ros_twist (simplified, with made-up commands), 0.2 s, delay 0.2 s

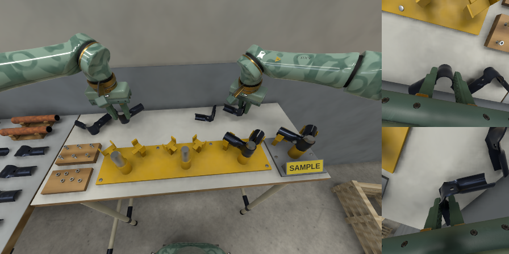R 596 -209 56, 16 -17 -97, 59 80 -4, 14. L 530 244 87, 2 0 -100, -9 100 0, 32. Base. Head 0 50. Camera 171 0 452, 64 0 -77, 0 -100 0

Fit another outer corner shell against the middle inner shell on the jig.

right_twist: {linear: {x: -0.140, y: 0.180, z: 0.118}, angular: {x: -0.02, y: -0.05, z: -0.07}}
right_gripper: {position: 0.008}
left_twist: {linear: {x: -0.128, y: -0.015, z: 0.090}, angular: {x: 0.04, y: -0.13, z: 0.00}}
left_gripper: {position: 0.024}
cmd_vel: {linear: {x: 0.000, y: 0.000}, angular: {z: 0.00}}
head: {pan: 0.00, tilt: 0.00}
